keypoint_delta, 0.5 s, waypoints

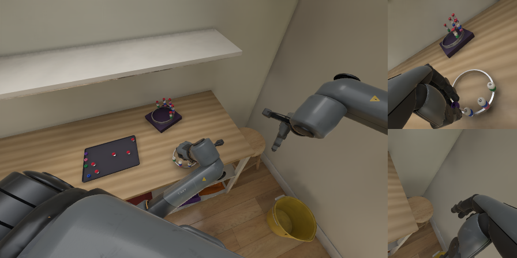R 306 427 309, 0 100 0, 61 0 79, 96, tips 17 -13 122, 29 106 123, 6 107 125, -18 107 121. L -21 614 323, 2 100 -4, 68 -4 -73, 9, tips 17 -31 124, 25 -58 124, 6 -56 125, -13 -41 61. Camera 1500, 0 78 63, 100 0 0

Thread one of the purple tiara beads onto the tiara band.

L498519502495499504508499490t500497500i500502499m500501500r500500500
